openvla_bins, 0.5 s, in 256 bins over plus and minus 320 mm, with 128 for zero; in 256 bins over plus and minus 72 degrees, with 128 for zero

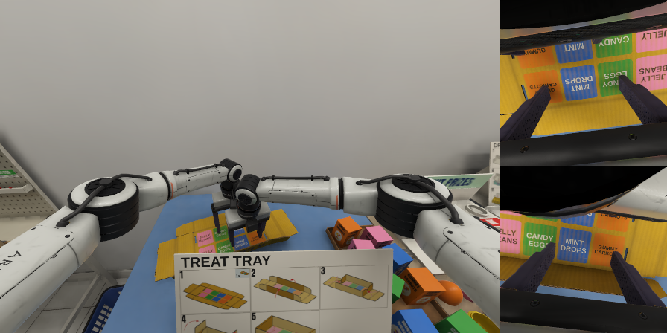R -14 253 593, -5 75 66, 94 -19 28, 90. L -63 229 657, 0 84 54, -94 18 -29, 111. Base. Camera 1374, 0 -84 -54

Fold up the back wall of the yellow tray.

134 142 117 125 128 127 255 125 122 134 130 128 129 99 128 128 128
